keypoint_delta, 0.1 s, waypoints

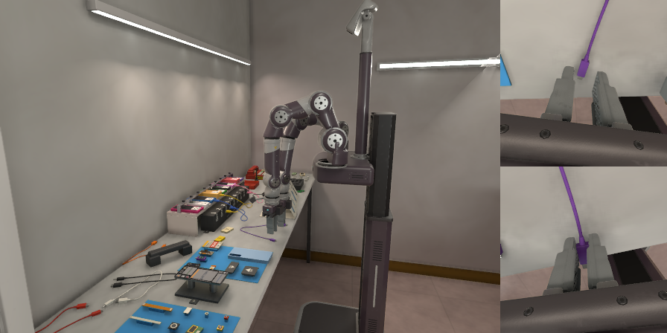R 141 568 1439, 0 100 0, 35 0 94, 14. L 89 556 1331, 0 100 0, 49 0 87, 24. Base. Camera 1408, 0 20 98, 100 1 0

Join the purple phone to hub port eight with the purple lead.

R500500500505501513494501486 L497524503503500499496500503 B499501500
